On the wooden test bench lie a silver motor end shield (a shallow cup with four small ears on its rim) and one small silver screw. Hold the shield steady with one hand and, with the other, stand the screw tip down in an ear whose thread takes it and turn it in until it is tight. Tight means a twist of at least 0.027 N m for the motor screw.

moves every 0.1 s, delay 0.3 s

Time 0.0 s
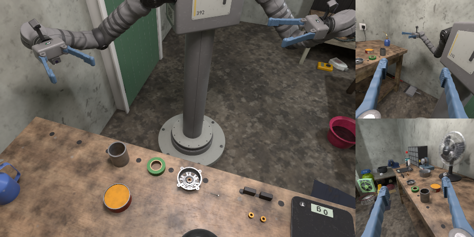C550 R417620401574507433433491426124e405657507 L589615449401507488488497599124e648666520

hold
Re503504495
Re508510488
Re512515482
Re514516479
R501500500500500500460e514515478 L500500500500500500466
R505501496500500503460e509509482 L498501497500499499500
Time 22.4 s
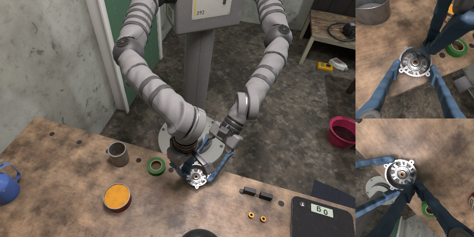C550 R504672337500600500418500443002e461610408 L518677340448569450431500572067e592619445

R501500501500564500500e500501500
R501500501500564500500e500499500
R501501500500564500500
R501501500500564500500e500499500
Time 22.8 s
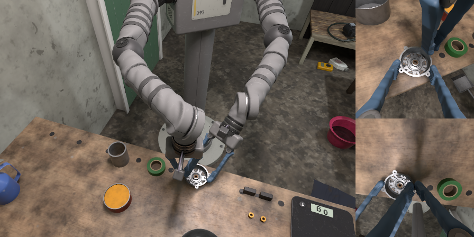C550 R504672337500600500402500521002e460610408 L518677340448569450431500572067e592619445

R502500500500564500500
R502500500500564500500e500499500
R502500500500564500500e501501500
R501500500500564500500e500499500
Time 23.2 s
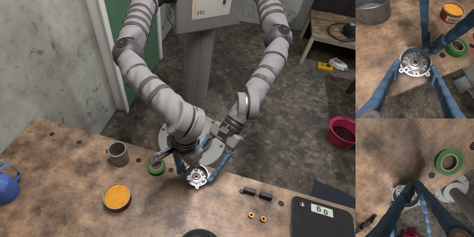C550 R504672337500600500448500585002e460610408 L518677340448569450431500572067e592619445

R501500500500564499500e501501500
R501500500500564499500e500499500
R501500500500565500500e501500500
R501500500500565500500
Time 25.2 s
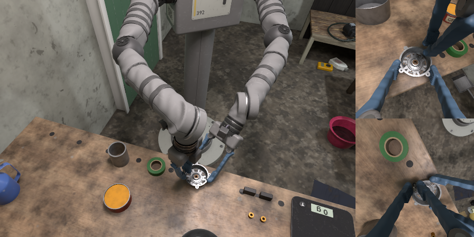C550 R505672337500600500547500588011e460608408 L518677340448569450431500572067e592619445

R500499500500435500500
R500500500500435500500
R500500500500435500500
R500500500500436500500
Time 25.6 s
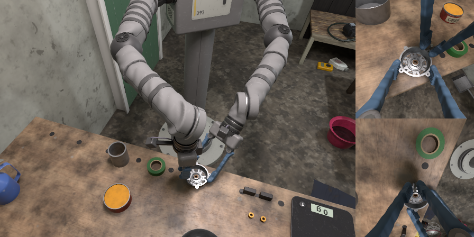C550 R505672337500600500468500595011e460605407 L518677340448569450431500572067e592619445

R500500500500436500500
R500500500500436500500
R500500500500435500500
R500500500500435500500
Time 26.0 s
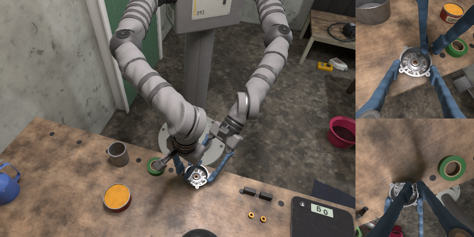C550 R505672337500600500409500541011e460602407 L518677340448569450431500572067e592619445

R500500500500435500500
R500500499500436500500e501498500
R500500500500436500500
R500500500501439500489
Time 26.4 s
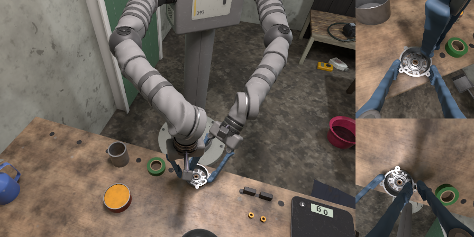C550 R504672337500600500408500462011e460600407 L518677340448569450431500572067e592619445

R500500500501457500500
R500500500500482500500
R500499500500516500500
R500499500500543500500
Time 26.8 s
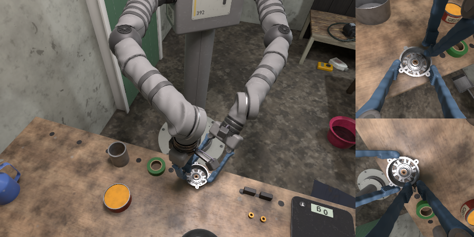C550 R504672337500600500457500410007e460599407 L518677340448569450431500572067e592619445

R500500500500559500500
R500500500500564500500
R500500500500565500500
R500500500500565500500
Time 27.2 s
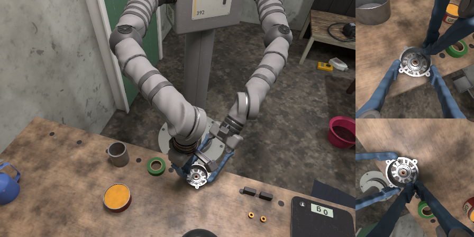C550 R504672337500600501426500433002e460600407 L518677340448569450431500572067e592619445

R500499500499565500500
R500499500500565500500
R501499500500565500500
R501500500500565500500e501510501 L500501500
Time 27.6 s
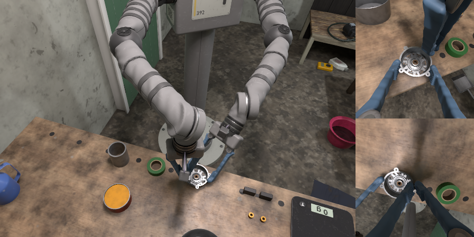C550 R504672337500600500400500508002e460602407 L518677340448569450431500572067e592619445

R501500500500565500500
R500500500500565500500
R500500500500565500500
R500499500500565500500
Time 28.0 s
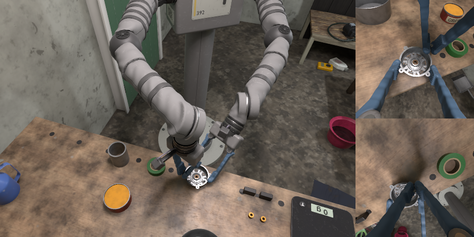C550 R504672337500600500438500579002e459605407 L518677340448569450431500572067e592619445

R500499500500565500500
R500499500500565500500
R501500500500565500500
R501500500500564500500
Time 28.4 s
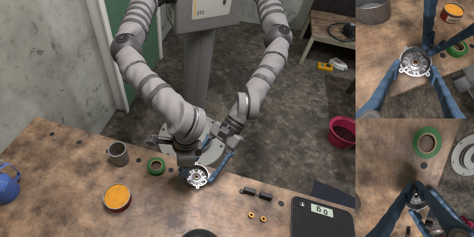C550 R504672337500600500516500599002e459607408 L518677340448569450430500572067e592619445

R501500500500564500500
R500499499500561500500
R500499499500542500500
R500500499500521500500
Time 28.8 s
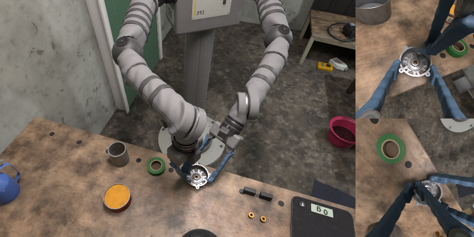C550 R504672337499600500583501556002e460610408 L518677340448569450430500572067e592619445

hold
hold
hold
R500499500500499500510
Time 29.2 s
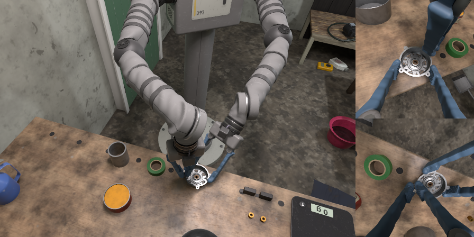C550 R504673337499600500598500521002e461611408 L518677340448569449430500572067e592619445

R500499500500495500505
R500499500500476500500
R500499499499455499500
R500500500500441499500
R499501500500436500500
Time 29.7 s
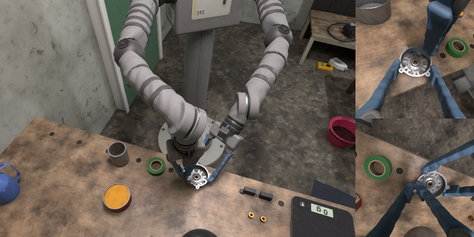C550 R504672337499600500597500525002e461610408 L518677340448569450430500572067e592619445

R500500500500435500500
R500500500500435500500
R500501500500436500500
R500500500500436500500
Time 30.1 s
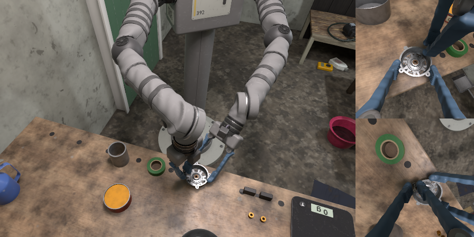C550 R504672337500600500556500583011e460608408 L518677340448569450431500572067e592619445

R500500500500436500500
R500500500500435500500e500496500
R500500500500435500500e500497500
R500500500500435500500
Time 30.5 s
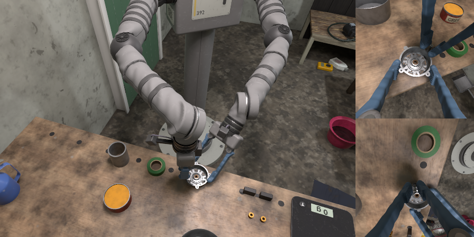C550 R504672337500600500478500598011e459605407 L518677340448569450431500572067e592619445

R500500500500436500500
R500500500500436500500
R500500500500435500500
R500500500500435500500
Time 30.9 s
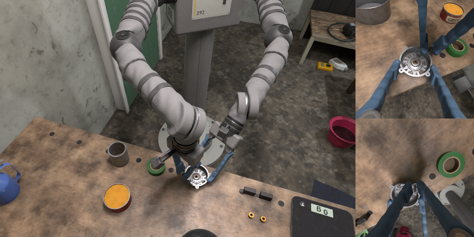C550 R504672337500600500414500550011e460603407 L518677340448569450431500572067e592619445

R500500500500435500500
R500499500500436500500
R501499500500436499500
R500500500500439500489
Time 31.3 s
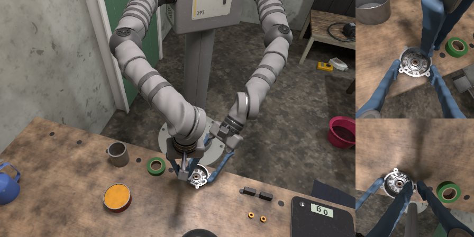C550 R504673337500600500404500471011e460601407 L518677340448569450431500572067e592619445

R500501500500457500500
R500500499500482500500
R500500500500517500500
R500500500500544500500
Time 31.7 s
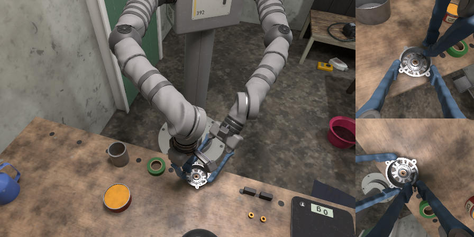C550 R504672337500600500452500412011e460599407 L518677340448569450431500572067e592619445

R500500500500559500500
R500500500500564500500
R500500500500565500500
R500500500500565500500e499509501
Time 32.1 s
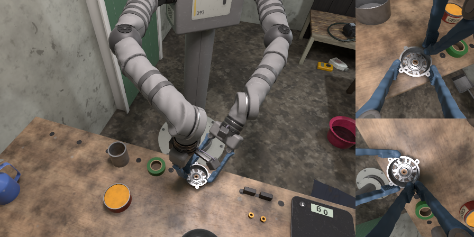C550 R504672337500600500433500426002e460599407 L518677340448569450431500572067e592619445

R500500500500564500500
R500500500500564500500
R500500500500565500500
R501500500500565500500
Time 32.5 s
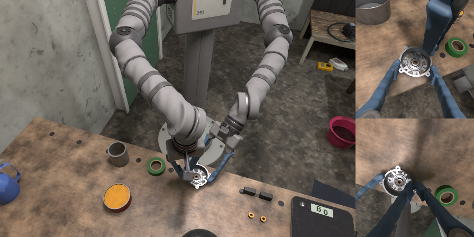C550 R504672337500600500400500499002e460602407 L518677340448569450431500572067e592619445

R501500500500565500500
R501500500500565500500
R500500500500565500500
R500500500500565500500
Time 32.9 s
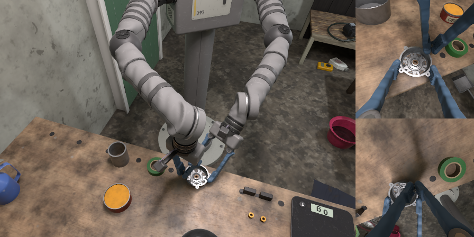C550 R504672337500600500431500572002e460604407 L518677340448569450431500572067e592619445

R501500500500565500500
R501500500500565500500
R501500500500565500500
R501500500500564500500
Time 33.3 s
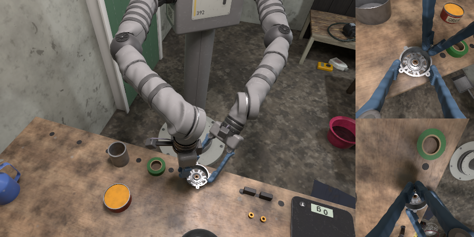C550 R504672337500600500506500600002e460607408 L518677340448569450430500572067e592619445

R500500500500564500500e502511501
R500500500500561500500
R500500499500542500500
R500500499500521500500
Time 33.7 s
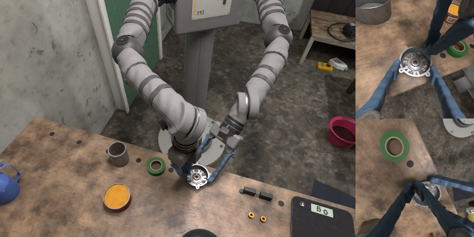C550 R504672337499600500577500564002e460609408 L518677340448569450430500572067e592619445

hold
hold
hold
R500500499499499500510
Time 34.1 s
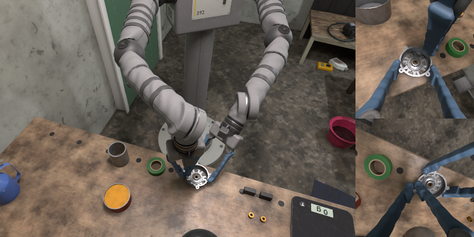C550 R504672337500600500598500522002e461611408 L518677340448569450430500572067e592619445

R500500499499495500505
R500500500500476500500
R500500500500454500500
R500500500500440500500
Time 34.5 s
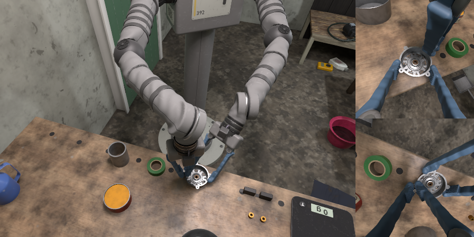C550 R504673337500600500597500522002e461611408 L518677340448569450430500572067e592619445

R500500500500436500500
R500500500500435500500
R500500499500435500500
R500500500500435500500
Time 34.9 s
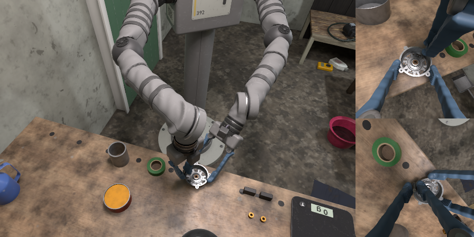C550 R504673337500600500564500577011e460609408 L518677340448569450431500572067e592619445

R500500500500436500500
R500499500500436500500
R500500500500436500500
R500500499500435500500
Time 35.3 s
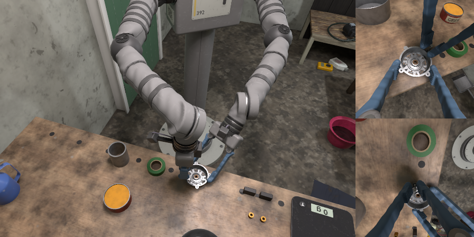C550 R505672337500600500488500599011e459606407 L518677340448569450431500572067e592619445

R500500500500435500500
R500500500500435500500
R500500500500436500500
R500500500500436500500
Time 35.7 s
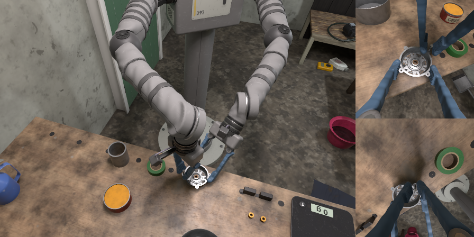C550 R505673337500600500419500559011e460603407 L518677340448569450431500572067e592619445

R500500500500436500500
R500500500500435500500
R500500500500435500500
R500500500500435500500e501498500
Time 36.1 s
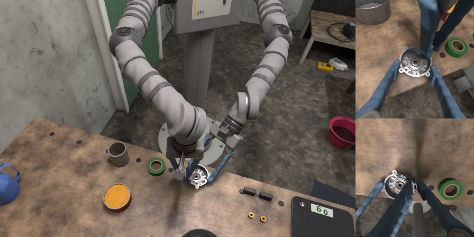C550 R505673337500600500402500482011e460601407 L518677340448569450431500572067e592619445

R500500500500439500489
R500500499500458500500
R500500500500483500500
R500500500500516500500
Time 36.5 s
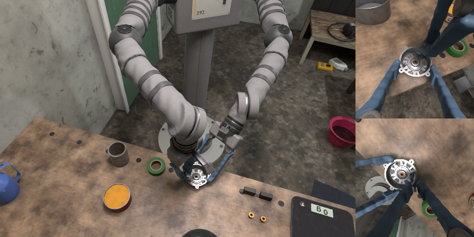C550 R505672337500600500445500416011e460599407 L518677340448569450431500572067e592619445

R500500500500543500500
R500500500500559500500
R500500500500564500500
R500500500500565500500
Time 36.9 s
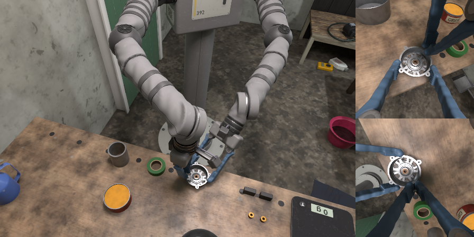C550 R505673337500600500440500420002e460599407 L518677340448569450431500572067e592619445

R500500500500565500500
R500500500500565500500
R500500500500564500500
R501500500500565500500
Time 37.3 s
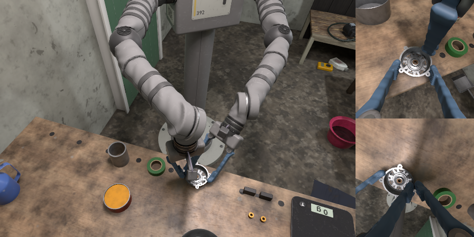C550 R504673337500600500401500488002e460601407 L518677340448569450431500572067e592619445

R501500500500565500500
R501500500500565500500e500510501
R501500500500564500500
R500500500500565500500
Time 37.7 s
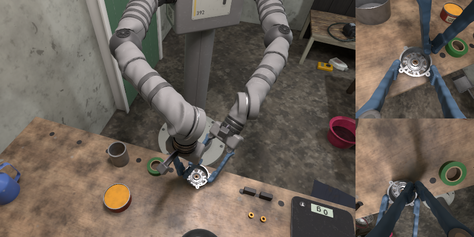C550 R504673337500600500424500565002e460603407 L518677340448569450431500572067e592619445

R500500500500565500500
R501500500500565500500
R501500500500565500500
R501500500500565500500
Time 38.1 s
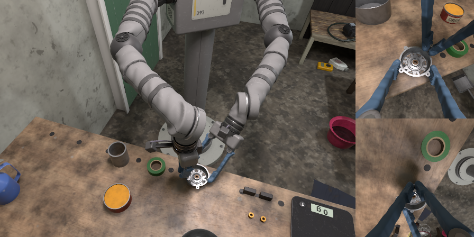C550 R504673337500600500495500600002e460606407 L518677340448569450430500572067e592619445

R501500500500564500500
R501500500500564500500
R500500500500561500500
R500500499500542499500
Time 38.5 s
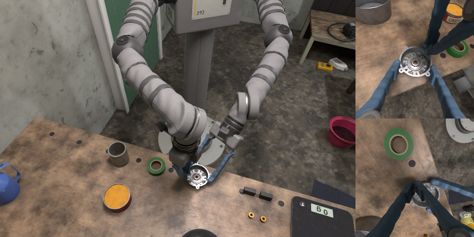C550 R504673337499600500570500572002e460609408 L518677340448569450430500572067e592619445

R500500499499521500500
hold
R500500499500501500500
hold
